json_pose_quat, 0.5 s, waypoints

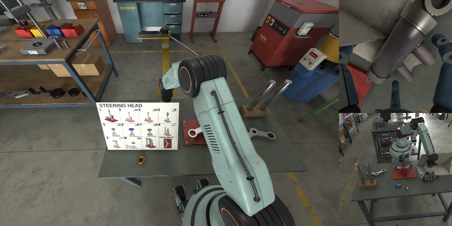R 510 97 42, -16 5 -99, 96 -23 -17, 140, tips 0 -78 146, 67 39 146, -67 39 147. Base. Camera 45 192 734, 57 -14 -81, -24 -97 0
{"arm": {"position": [0.510, 0.097, 0.042], "rotation": [0.068, -0.784, -0.616, 0.047], "gripper": 0.140, "thumb": [0.000, -0.078, 0.146], "index": [0.067, 0.039, 0.146], "middle": [-0.067, 0.039, 0.147]}, "base": [0.000, 0.000, 0.000]}

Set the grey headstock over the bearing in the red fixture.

{"arm": {"position": [0.507, 0.097, 0.024], "index": [0.068, 0.039, 0.147], "middle": [-0.068, 0.039, 0.146]}}
